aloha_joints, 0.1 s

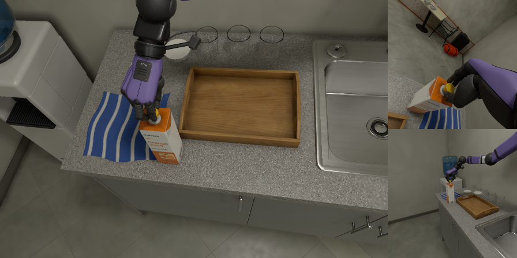R joints -5 49 46 -73 -49 1, 600 259 1166, 10 8 -99, 21 97 9, 20, tips 14 28 122, 23 63 123, 6 64 123, -8 28 64, -17 31 56. Torso joints 542. Base. Camera 396 590 1727, 16 -45 -88, -99 -13 -11
[-0.095, 0.863, 0.799, -1.272, -0.859, 0.014, 0.22, 0.014, 0.028, 0.122, 0.023, 0.063, 0.123, 0.006, 0.064, 0.123, -0.008, 0.028, 0.064, -0.017, 0.031, 0.056, 0.542, 0.000, 0.000, 0.000]

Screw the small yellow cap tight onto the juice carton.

[-0.095, 0.856, 0.795, -1.259, -0.851, -0.004, 0.06, 0.016, 0.039, 0.118, 0.023, 0.058, 0.121, 0.006, 0.058, 0.120, -0.009, 0.028, 0.063, -0.016, 0.031, 0.057, 0.542, 0.000, 0.000, 0.000]
